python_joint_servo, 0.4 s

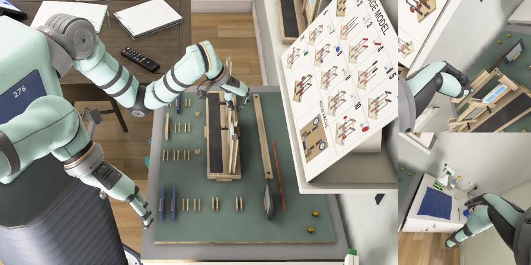R joints 120 55 -88 117 -124 91 -117, 430 -55 453, 0 0 -100, 100 0 0, 81, tips 13 -10 103, 18 89 104, 3 90 105. L joints 16 20 27 124 57 -140 64, 396 445 252, -4 6 -100, -85 -53 0, 3, tips 13 -31 105, 17 -46 106, 3 -46 106. Torso joints 340. Base. Camera 746 -316 1106, -34 56 -76, 85 53 0
right.servo_j([2.102, 0.953, -1.542, 2.046, -2.168, 1.596, -2.035])
right.gripper.move(0.081)
right.move_thumb(0.013, -0.010, 0.103)
right.move_index(0.018, 0.089, 0.104)
right.move_middle(0.003, 0.090, 0.105)
left.servo_j([0.283, 0.351, 0.465, 2.165, 0.996, -2.447, 1.118])
left.gripper.move(0.003)
left.move_thumb(0.013, -0.031, 0.105)
left.move_index(0.017, -0.046, 0.106)
left.move_middle(0.003, -0.046, 0.106)
torso.move(0.340)
base.move(0.000, 0.000, 0.000)

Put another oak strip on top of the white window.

left.servo_j([0.242, 0.360, 0.447, 2.157, 0.961, -2.358, 1.096])
left.gripper.move(0.000)
left.move_thumb(0.014, -0.045, 0.099)
left.move_index(0.017, -0.035, 0.102)
left.move_middle(0.004, -0.041, 0.104)
